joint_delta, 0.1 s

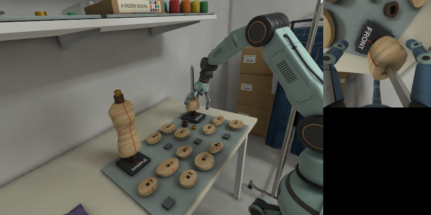R joints 15 23 90 16 41 -33, 572 -122 137, 31 5 -95, 94 12 31, 135, tips 0 -76 146, 66 37 147, -66 37 146. Torso joints 156. Base. Camera -63 650 569, 72 -55 -41, -64 -76 -10

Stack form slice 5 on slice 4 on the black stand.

R500500500500501500502t500499500i500501500m499502500 B500500500
